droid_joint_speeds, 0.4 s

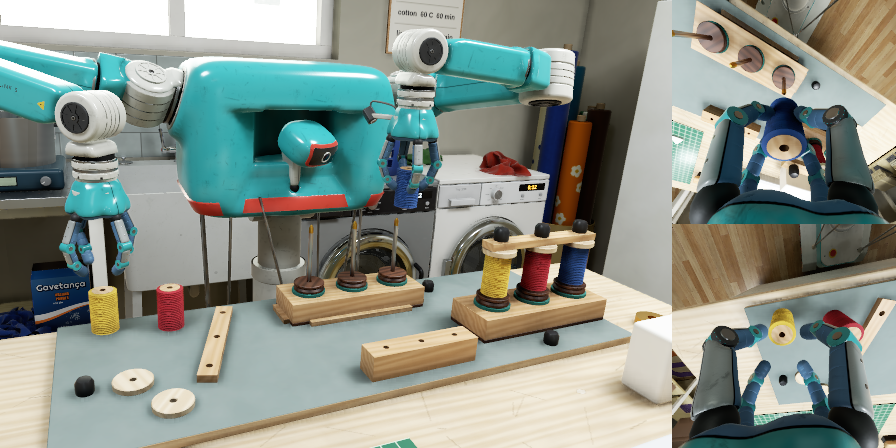R joints 56 97 -62 137 91 -76 19, 300 -368 125, 0 0 -100, 81 58 0, 50, tips 0 -32 123, 32 0 123, 0 32 123, -32 0 123. L joints 91 48 -64 119 -77 95 -104, 346 115 234, 0 0 -100, -96 26 0, 32, tips 0 23 122, 23 0 122, 0 -22 123, -22 0 123. Torso joints 485. Base. Camera 1123 -358 422, -88 39 -28, 39 92 5

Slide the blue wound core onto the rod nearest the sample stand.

[0.00, 0.00, 0.00, 0.00, 0.00, 0.00, 0.00, 0.60, 0.000, 0.000, 0.000, 0.000, 0.000, 0.000, 0.000, 0.000, 0.000, 0.000, 0.000, 0.000, -0.01, -0.03, -0.02, 0.05, -0.03, -0.03, 0.06, 0.86, 0.000, 0.000, 0.000, 0.000, 0.000, 0.000, 0.000, 0.000, 0.000, 0.000, 0.000, 0.000, 0.000, 0.000, 0.000, 0.000]
